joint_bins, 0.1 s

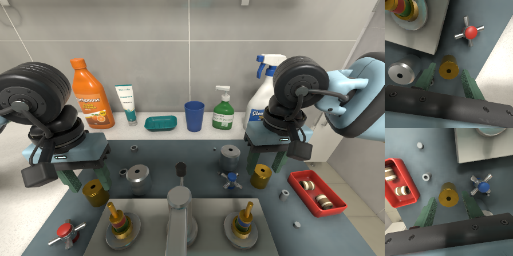R joints 133 40 -87 109 -78 97 -116, 475 -169 66, 0 0 -100, -9 100 0, 54. L joints 142 51 -96 121 -74 92 74, 427 217 67, 0 0 -100, -9 100 0, 54. Torso joints 353. Base. Camera 220 0 361, 82 0 -58, 0 -100 0

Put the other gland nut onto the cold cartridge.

126 128 127 129 126 126 129 124 126 129 127 129 125 126 128 125 128 128 128 128
